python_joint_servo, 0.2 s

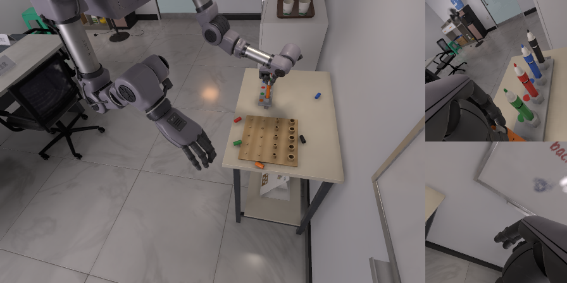R joints -11 4 136 2 -88 3, 380 -280 357, 0 0 -100, 100 0 0, 96, tips 15 -12 123, 26 105 124, 5 106 125, -16 106 122, -40 102 103. L joints 17 3 57 -15 -108 151, 379 370 135, 0 0 -100, 89 -46 0, 8, tips 15 -34 125, 21 -57 126, 5 -58 126, -11 -40 66, -27 -37 59. Torso joints 668. Base. Camera 658 -564 849, -38 51 -77, 87 49 -10
right.servo_j([-0.194, 0.064, 2.379, 0.039, -1.540, 0.045])
right.gripper.move(0.096)
right.move_thumb(0.015, -0.012, 0.123)
right.move_index(0.026, 0.105, 0.124)
right.move_middle(0.005, 0.106, 0.125)
right.move_ring(-0.016, 0.106, 0.122)
right.move_little(-0.040, 0.102, 0.103)
left.servo_j([0.304, 0.048, 1.001, -0.262, -1.880, 2.633])
left.gripper.move(0.008)
left.move_thumb(0.015, -0.034, 0.125)
left.move_index(0.021, -0.057, 0.126)
left.move_middle(0.005, -0.058, 0.126)
left.move_ring(-0.011, -0.040, 0.066)
left.move_little(-0.027, -0.037, 0.059)
torso.move(0.668)
base.move(0.000, 0.000, 0.000)

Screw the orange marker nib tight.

right.servo_j([-0.195, 0.064, 2.380, 0.039, -1.540, 0.046])
left.servo_j([0.204, 0.004, 1.109, -0.469, -1.762, 2.324])
left.gripper.move(0.000)
left.move_thumb(0.016, -0.049, 0.120)
left.move_index(0.021, -0.053, 0.123)
left.move_middle(0.005, -0.050, 0.123)
left.move_ring(-0.011, -0.040, 0.063)
left.move_little(-0.027, -0.037, 0.057)
